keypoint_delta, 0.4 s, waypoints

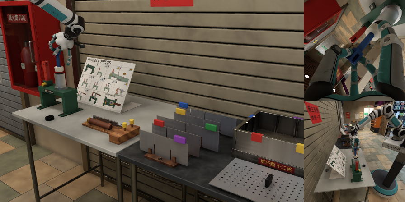R -536 258 1704, -64 59 50, -62 0 -79, 20, tips 0 -19 145, 89 -29 145, 10 14 145, -11 14 144, -89 -29 145. Base. Camera 615, -1 31 95, 100 2 0

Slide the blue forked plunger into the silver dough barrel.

R501532502488504482507502505t501522486i500500500m499482491r497486494l500500500 B500500500
